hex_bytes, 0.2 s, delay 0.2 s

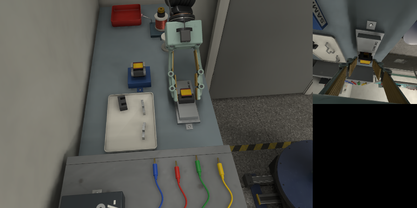R 89 634 540, 5 67 -74, 100 0 7, 65. Base. Camera 696, -2 79 62, 100 2 0

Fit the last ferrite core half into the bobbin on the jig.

6EE6ED70892E7D590FA22800800800
